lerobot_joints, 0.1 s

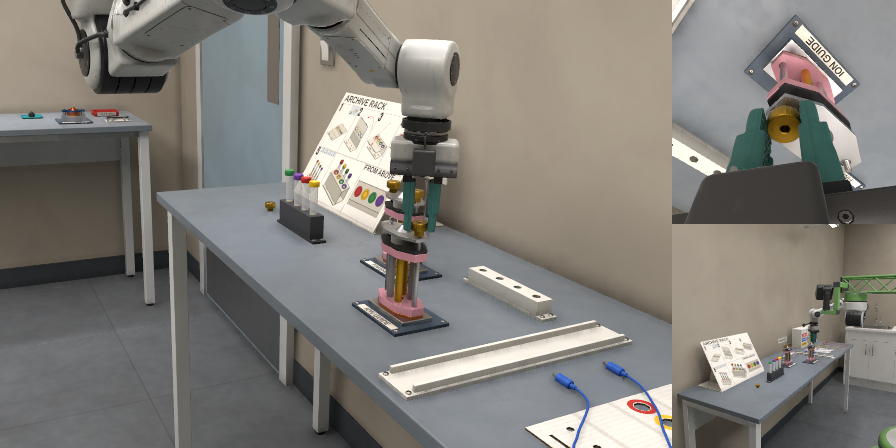R joints 82 109 -103 127 98 -68 163, 714 -215 996, 0 0 -100, -85 52 0, 24. Torso joints 423. Base. Camera 188 -1089 1277, 39 88 -27, 92 -40 3
{"j1.pos": 81.7, "j2.pos": 109.2, "j3.pos": -103.1, "j4.pos": 127.4, "j5.pos": 98.2, "j6.pos": -68.3, "j7.pos": 163.2, "grip.pos": 26, "t1.pos": 422.6, "forward.pos": 0.0, "left.pos": 0.0, "turn_left.pos": 0.0}

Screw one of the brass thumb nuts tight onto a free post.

{"j1.pos": 81.8, "j2.pos": 109.3, "j3.pos": -102.9, "j4.pos": 127.4, "j5.pos": 98.4, "j6.pos": -68.4, "j7.pos": 163.1, "grip.pos": 42, "t1.pos": 422.7, "forward.pos": 0.0, "left.pos": 0.0, "turn_left.pos": 0.0}
